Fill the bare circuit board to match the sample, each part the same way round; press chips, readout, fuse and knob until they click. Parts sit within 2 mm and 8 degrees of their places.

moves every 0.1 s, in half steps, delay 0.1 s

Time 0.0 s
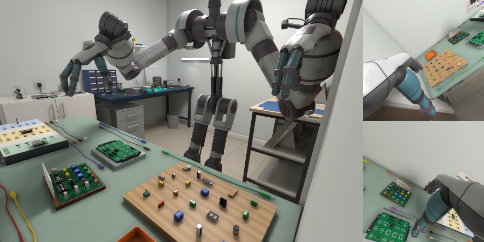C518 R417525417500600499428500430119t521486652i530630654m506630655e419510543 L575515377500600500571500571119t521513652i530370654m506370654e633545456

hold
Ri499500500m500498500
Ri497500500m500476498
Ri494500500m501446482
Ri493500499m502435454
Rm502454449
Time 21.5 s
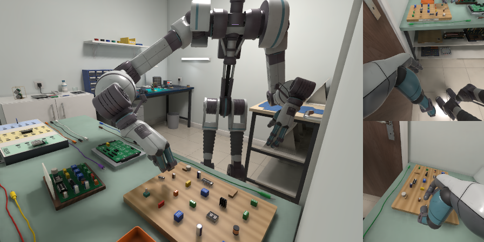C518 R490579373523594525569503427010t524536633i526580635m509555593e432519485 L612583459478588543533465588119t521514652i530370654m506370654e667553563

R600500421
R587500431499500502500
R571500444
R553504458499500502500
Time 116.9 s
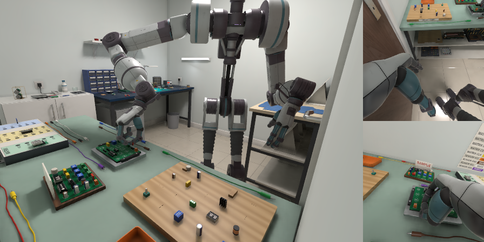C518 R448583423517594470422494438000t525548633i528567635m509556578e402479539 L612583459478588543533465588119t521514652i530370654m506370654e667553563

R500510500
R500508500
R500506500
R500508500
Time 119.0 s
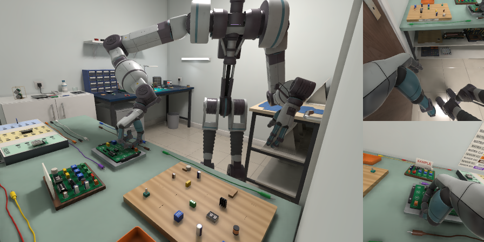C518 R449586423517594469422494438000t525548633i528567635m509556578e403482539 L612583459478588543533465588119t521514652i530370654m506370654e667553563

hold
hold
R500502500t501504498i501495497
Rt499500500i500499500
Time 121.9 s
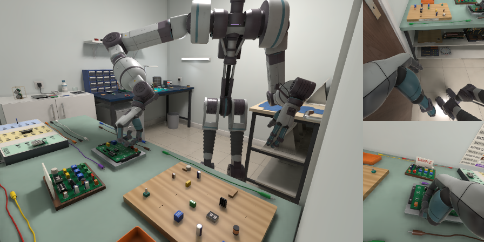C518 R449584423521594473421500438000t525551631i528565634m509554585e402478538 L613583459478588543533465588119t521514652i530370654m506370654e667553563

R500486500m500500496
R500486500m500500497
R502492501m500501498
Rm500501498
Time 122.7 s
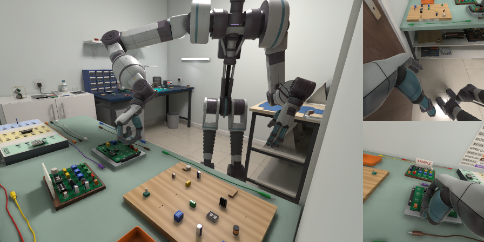C518 R449581422521594473421500438000t524551632i528565634m509555579e402476538 L612583459478588543533465588119t521514652i530370654m506370654e667553563

R529484469499496502500t500489502i499511501m500499509
R547490450499496502500m500500508
R567498434500494500500i499506501m499501507
R577498425499494502500
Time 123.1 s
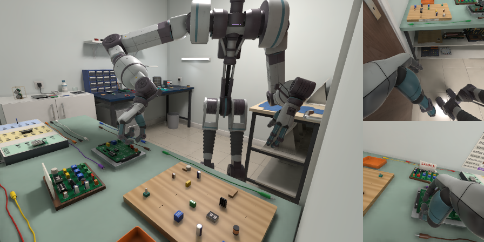C518 R456579415522594473423499436003t524541633i527575635m509554590e405489535 L612583459478588543533465588119t521514652i530370654m506370654e667553563

R581500418499494502500m500500502
R583500419497494501500
R581500418497494501500
R581500420497494501500t500501500e556580427
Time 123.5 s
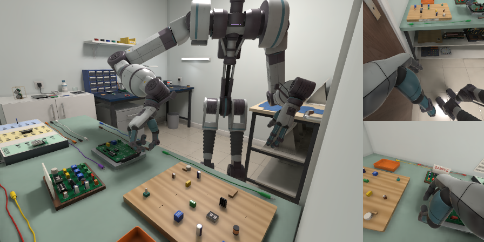C518 R472579399522594474426498433005t524540634i527576635m509554593e416511523 L612583459478588543533465588119t521514652i530370654m506370654e667553563

R574502426497494501500
R564502435497494501500
R549508452
R535512464497498501500
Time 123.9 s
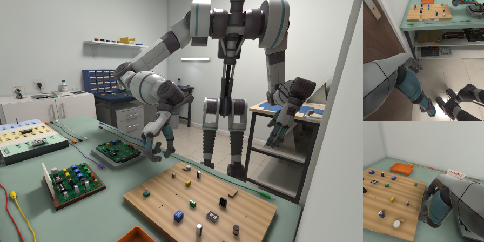C518 R487579384522594474429497430004t524541634i527576635m509554593e426523510 L612583459478588543533465588119t521514652i530370654m506370654e667553563

R521516480
R510516491500498500500
hold
R500504500
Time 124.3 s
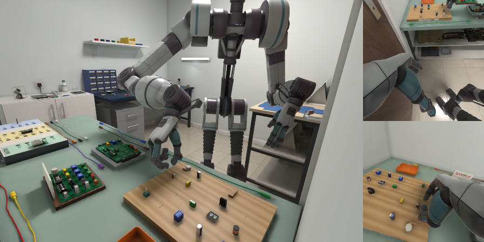C518 R491582380522594474430497429004t524541634i527576635m509554593e429526508 L612583459478588543533465588119t521514652i530370654m506370654e667553563

hold
hold
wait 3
R509506488
R518512477
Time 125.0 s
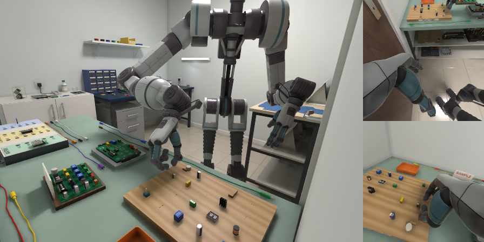C518 R491582380522594474430497429004t524541634i527576635m509554593e430527507 L612583459478588543533465588119t521514652i530370654m506370654e667553563

R519516478500498500500
R512514485
R507514494
R503516499
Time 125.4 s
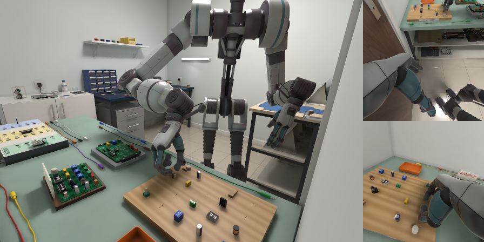C518 R494585376523594474430497428004t524541634i527576635m509554593e434529504 L612583459478588543533465588119t521514652i530370654m506370654e667553563

R499516502e500502500
R500514500t500502500i500499500e498500499
R500510500t500505500i500495501
hold
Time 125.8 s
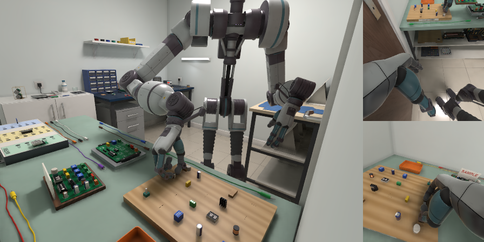C518 R494588376523594474430497428003t524542634i527576635m509554593e434530504 L612583459478588543533465588119t521514652i530370654m506370654e667553563

R498502499t500504500i501495500
Rt500500499i501498499
Rt500504497i501494497m500500497
Rt501509495i501491495m500499496
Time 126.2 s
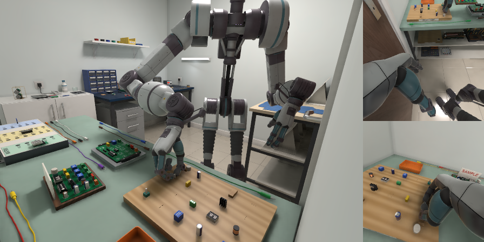C518 R494588376523594474430497428000t524544633i527572636m509554593e434530504 L612583459478588543533465588119t521514652i530370654m506370654e667553563

Rt501510495i501491495m500500496
Rt502511495i502490494m500500496
Rm500500496
Ri502490495m500500496
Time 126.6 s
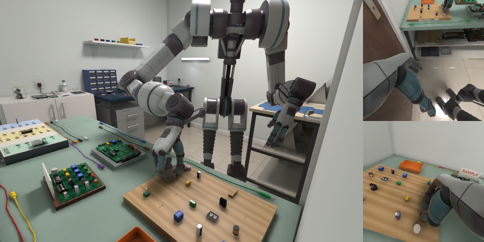C518 R494589376523594474430497428000t524545633i527571635m509554587e434530504 L612583459478588543533465588119t521514652i530370654m506370654e667553563

Rm500500496
hold
Rm500500496
R500498500
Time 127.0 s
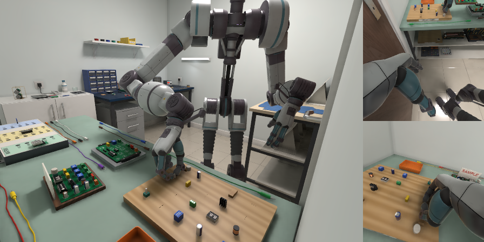C518 R494589376523594474430497428000t524545633i527571635m509554582e434530504 L612583459478588543533465588119t521514652i530370654m506370654e667553563

R500494500
R500490500m500502498
R500484500
R497472501
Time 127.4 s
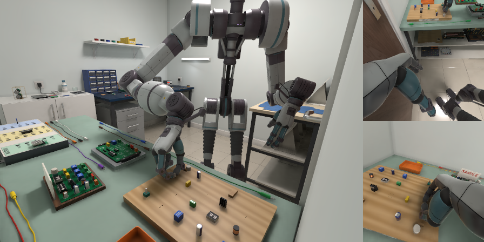C518 R494587376523594474430497428000t524545633i527571636m509556579e433529504 L612583459478588543533465588119t521514652i530370654m506370654e667553563

R492460505
R467460519
R438468534500502500500e449450536
R408480548e433432557
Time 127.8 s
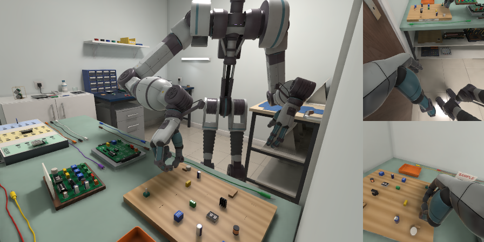C518 R489580379522594474430497429000t524545633i527571636m509556578e427524508 L613583459478588543533465588119t521514652i530370654m506370654e667553563

R392492557e428420571
R384504562e430412576
R382500561501502498500e436404572
R382500561e442396567
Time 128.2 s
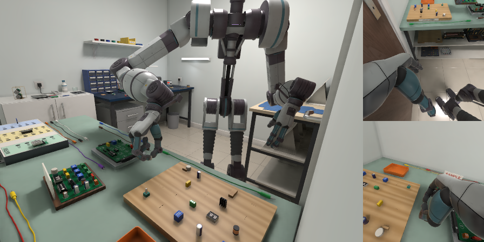C518 R468578390522594473429496429000t524545633i527571636m509556578e413506523 L612583459478588543533466588119t521514652i530370654m506370654e667553563

R387502559e449394560
R399500551e459402544
R417502543502502501500
R438506534
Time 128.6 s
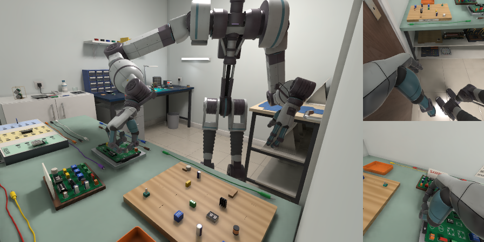C518 R446578401522594473429497430000t524545633i527571636m509556578e404487533 L612583459478588543533465588119t521514652i530370654m506370654e667553563

R455506523
R471510514
R484510509
R494508504
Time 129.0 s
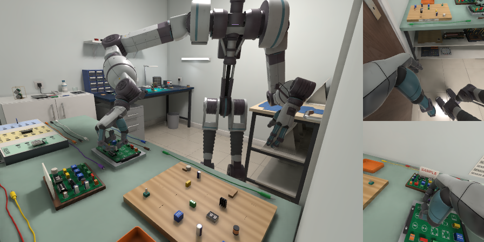C518 R437580406522594474428497430000t524545633i527571636m509556578e403481535 L612583459478588543533465588119t521514652i530370654m506370654e667553563

hold
hold
hold
hold
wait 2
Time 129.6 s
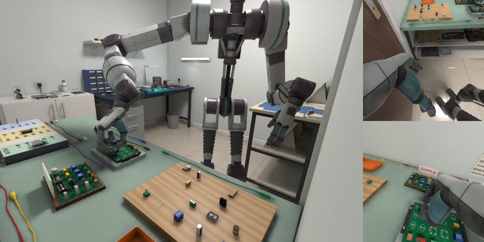C518 R437580406522594474428497430000t524545633i527571636m509556578e403481535 L612583459478588543533465588119t521514652i530370654m506370654e667553563

R508500490
R515500482
R517508483
R511514489
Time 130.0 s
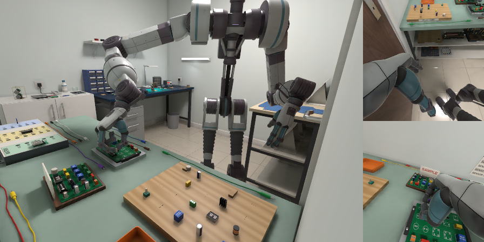C518 R439581403522594474428497430000t524545633i527571636m509556578e404485534 L612583459478588543533465588119t521514652i530370654m506370654e667553563

R507518494
R502516494497500501500
R503516499
R502512501
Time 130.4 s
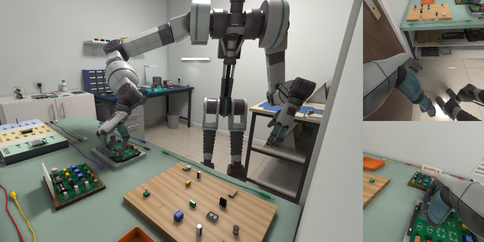C518 R440584402522594473428497430000t524545633i527571636m509556578e405489533 L612583459478588543533465588119t521514652i530370654m506370654e667553563

R500506500
R500506500
R500506500
R500506500
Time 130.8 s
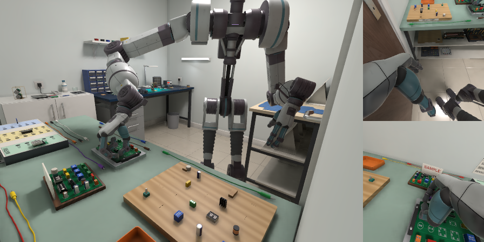C518 R440586403522594473428496430000t524545633i527571636m509556578e406490533 L612583459478588543533465588119t521514652i530370654m506370654e667553563

hold
hold
hold
hold
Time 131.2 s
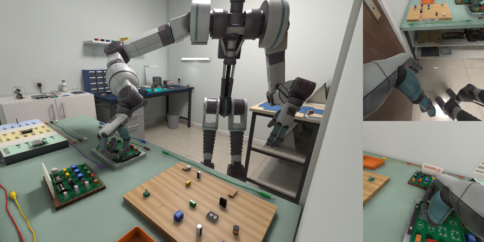C518 R440586403522594473428496430000t524545633i527571636m509556578e406491533 L612583459478588543533465588119t521514652i530370654m506370654e667553563

R500502500
R500504500
hold
hold
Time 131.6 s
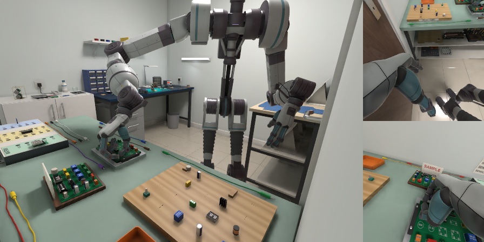C518 R440586403522594473428496430000t524545633i527571636m509556578e406491533 L612583459478588543533465588119t521514652i530370654m506370654e667553563

hold
R500502500t501505498i501494497
Rt500499500i500499500
Ri500501500
Rt500499500
Ri500501500
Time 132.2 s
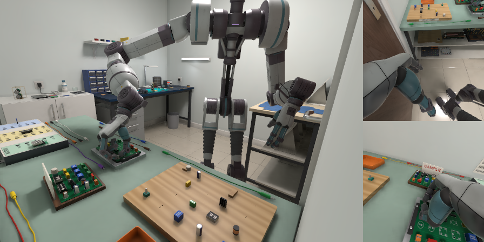C518 R440587403522594473428496430000t524544633i527572636m509556578e406491533 L612583459478588543533465588119t521514652i530370654m506370654e667553563

Rt500499500i500501500
Rt500498500i500503500
Rt500497500
R499498497t500499500m500499502
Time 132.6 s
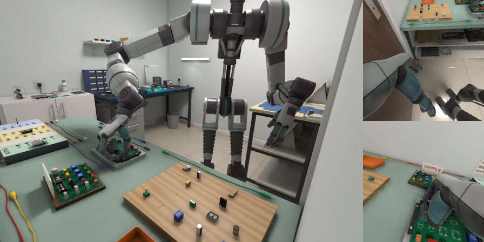C518 R440587403522594473428496430003t524542633i527574636m509556578e406491533 L612583459478588543533465588119t521514652i530370654m506370654e667553563

R499494497m500499507
R500482500
R502472501t500499500i499501499m500500507
R509466493t500498500m500500507
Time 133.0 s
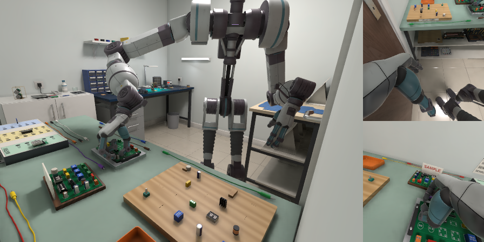C518 R440584402522594473428496430003t524541633i527575636m509555585e405489533 L612583459478588543533465588119t521514652i530370654m506370654e667553563

R522468483m500499506
R544476464m500499504e511530472
R564488446
R587496426
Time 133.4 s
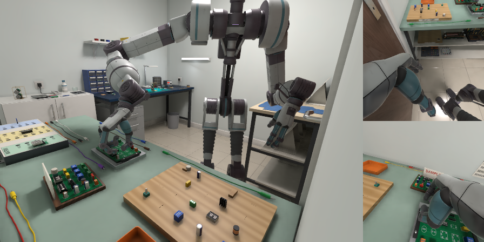C518 R446579398522594473428496430005t524540633i526576635m509554592e407495529 L612583459478588543533465588119t521514652i530370654m506370654e667553563

R602498415
R608498411500498500500e566602414
R608498409e568588408
R608498411e574578404
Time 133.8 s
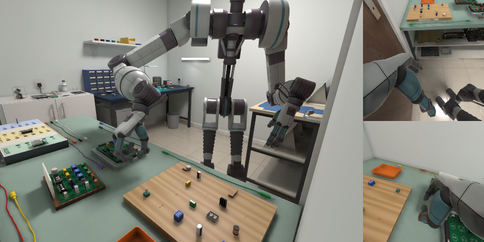C518 R466578381522594474429497430005t524540633i526576635m509554592e420515512 L612583459478588543533465588119t521514652i530370654m506370654e667553563

R609500412e580572405
R607500413e584562404
R607500413e587552403
R608500411500498500500
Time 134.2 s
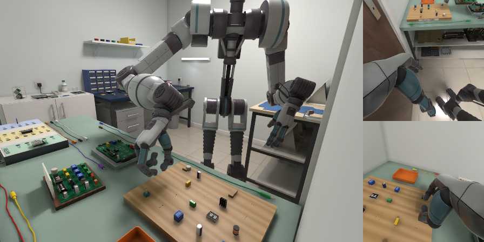C518 R488578362522594474429497430005t524540633i526576635m509554592e437528492 L612583459478588543533465588119t521514652i530370654m506370654e667553563

R608498411
R607498413
R604500416497500501500e594516412
R591502426e584506423
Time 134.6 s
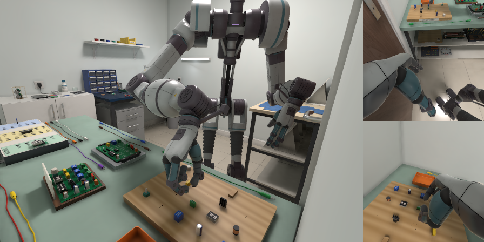C518 R510578344523594475430498429005t524540633i526576635m509554592e457534473 L612583459478588543533465588119t521514652i530370654m506370654e667553563

R574500437497500501500e571502438
R554506455e555502457
R538512470
R522514483
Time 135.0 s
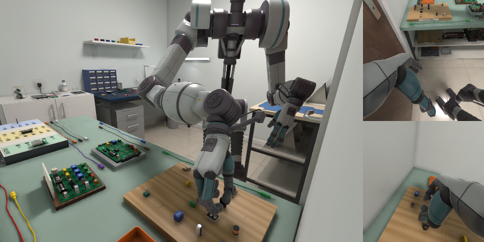C518 R525579332522594474430497429005t524540633i526576635m509554592e469534462 L612583459478588543533465588119t521514652i530370654m506370654e667553563

R510514491
R503510497
hold
R500502500
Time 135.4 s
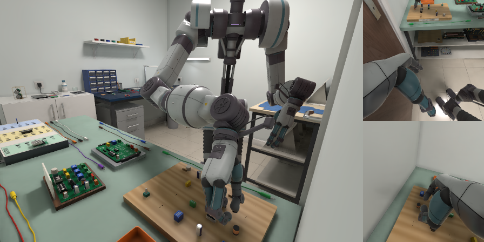C518 R527581330522594474430497429005t524540633i526576635m509554592e471534462 L612583459478588543533465588119t521514652i530370654m506370654e667553563

hold
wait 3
R500502500
hold
hold
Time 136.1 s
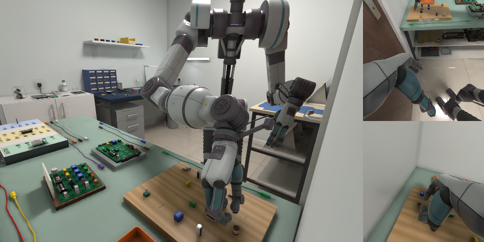C518 R527582330522594473430497429005t524540633i526576635m509554592e471535462 L612583459478588543533465588119t521514652i530370654m506370654e667553563

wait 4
R506506490
R512512479
R514516480
R510516487500498500500
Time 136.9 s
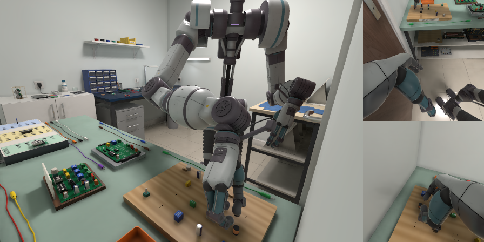C518 R529583328523594474430497429005t524540633i526576635m509554592e475534460 L612583459478588543533465588119t521514652i530370654m506370654e667553563

R505516493
R499514497500500500500
R499512502
R500508500t500502500i500499500
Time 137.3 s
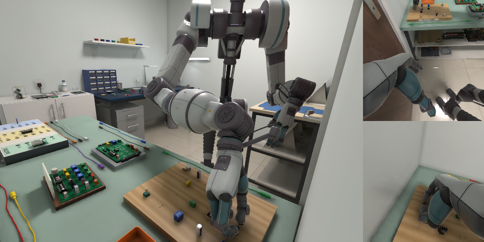C518 R530586326523594474430497428005t524540633i526576635m509554592e476535459 L612583459478588543533465588119t521514652i530370654m506370654e667553563

R500506500t500505500i500496500
R500506500
Rt500504500i500495500
Rt500498500i500501500
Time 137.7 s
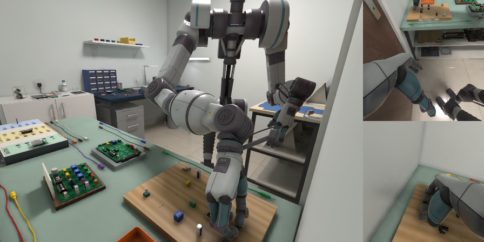C518 R530588326523594474430497428000t524544633i527573635m509554592e476535460 L612583459478588543533465588119t521514652i530370654m506370654e667553563

Rt501502499i501497499m500500499
Rt501506496i501493496m500500496
Rt501510495i502490495
Rt501509496m500500496
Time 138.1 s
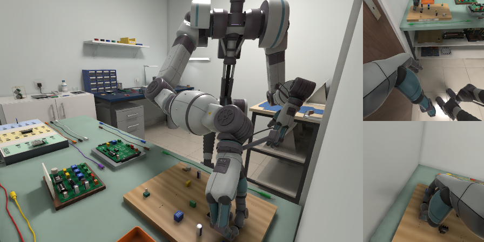C518 R530588327523594474430497428000t524544632i527572635m509554590e476535460 L612583459478588543533465588119t521514652i530370654m506370654e667553563

Rt501510496i502490496m500500496
Rm500500496
Rt501507497i501493497m500500496
Rt500504499i500496498m500500496
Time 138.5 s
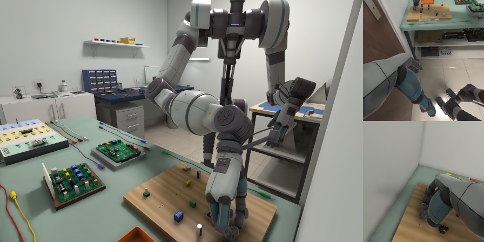C518 R530588327523594474430497428000t524544633i528572635m509554585e476535460 L612583459478588543533465588119t521514652i530370654m506370654e667553563

Rm500500496
R500498500
R500496500t501505498i501495498m500501498
R500490500t501506497i501494497
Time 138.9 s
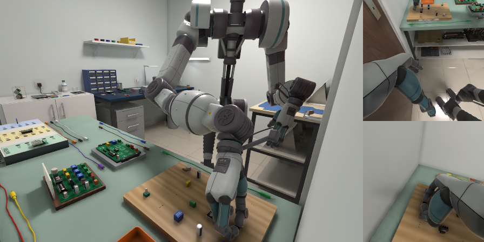C518 R530588327523594474430497428000t524544633i527572635m509554580e476535460 L612583459478588543533465588119t521514652i530370654m506370654e667553563

R500484500t501507497i501493497m500501499
R497476503m500501499e486490497
R493472508
R487470512t501508497
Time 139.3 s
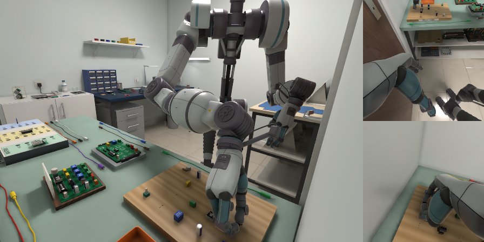C518 R529584327523594474430497428000t524544633i527572635m509556579e474534459 L612583459478588543533465588119t521514652i530370654m506370654e667553563

R483476515i501492496
R483484515
R489492513
R495498507
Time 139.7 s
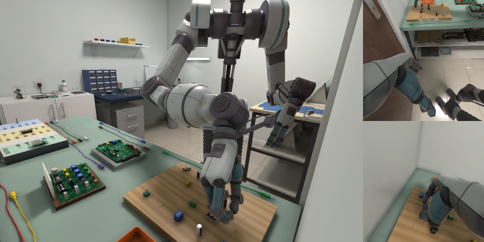C518 R526579330523594474430497429000t524544633i527572636m509556579e470534462 L612583459478588543533465588119t521514652i530370654m506370654e667553563

hold
hold
hold
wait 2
R493494506500496500500
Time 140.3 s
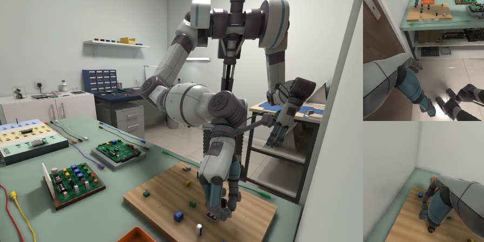C518 R526579330523594474430497428000t524544633i527572636m509556579e470534462 L612583459478588543533465588119t521514652i530370654m506370654e667553563

R483488515500490500500
R465488534500482500500
R448494551501476498500
R429498567501466498500t502509496i502491495e390470569
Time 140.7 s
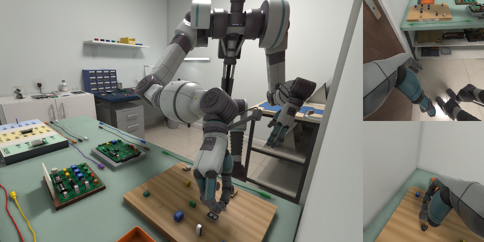C518 R520577337525594477439497421000t524544633i527572636m509556579e460532468 L613583459478588543533465588119t521514652i530370654m506370654e667553563

R418500580501458498500t502511495i502490494e374454582
R408500589501452498500i502489494e366438592
R405502594501450498500e371426594
R403500595501450498500e379410590
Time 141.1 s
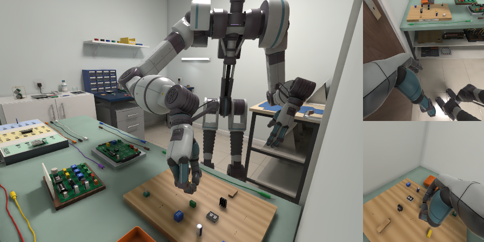C518 R503577354530594485466496406000t524544633i527572636m509556579e434521485 L612583459478588543533465588119t521514652i530370654m506370654e667553563

R405500596501450498500e391398582
R405500596503450497500
R405502594503450497500
R411498586501454496500
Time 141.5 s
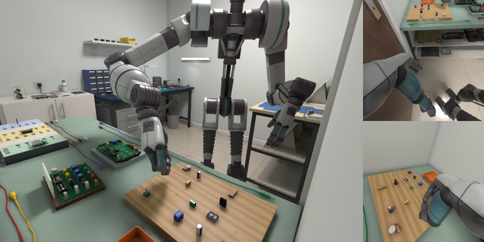C518 R484578374533594497500497400000t524544633i527572636m509556579e414501501 L612583459478588543533465588119t521514652i530370654m506370654e667553563

R420498578501458496500
R426500574503460497500
R426500574503460499500
R423500575501460498500
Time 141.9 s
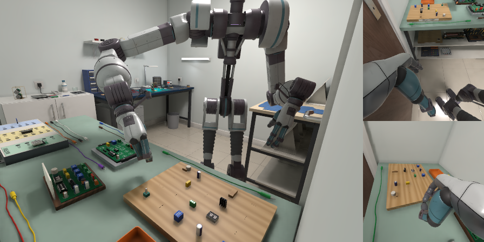C518 R469577390532594506528497404000t524544633i527571636m509556579e407487511 L612583459478588543533465588119t521514652i530370654m506370654e667553563

R419500582501456496500
R413500586501454496500
R419500580501456498500
R433502568503464499500
